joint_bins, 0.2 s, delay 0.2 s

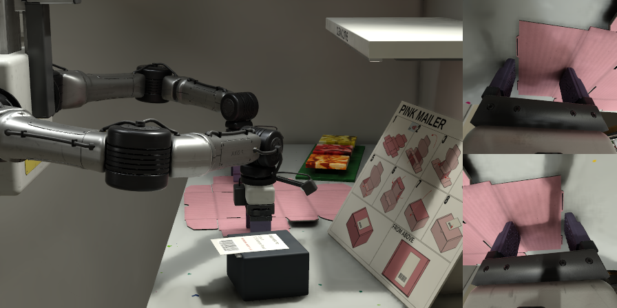R joints 89 35 -96 93 91 -80 53, 559 -156 15, -1 7 -100, 9 -99 -7, 74. L joints 85 55 -91 102 89 -82 52, 522 290 15, 0 -7 -100, 8 -99 7, 74. Torso joints 279. Base. Camera 528 -1614 502, -1 97 -22, 100 1 0

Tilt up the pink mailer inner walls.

128 127 128 128 128 127 129 201 129 127 129 128 129 127 130 201 128 128 128 128
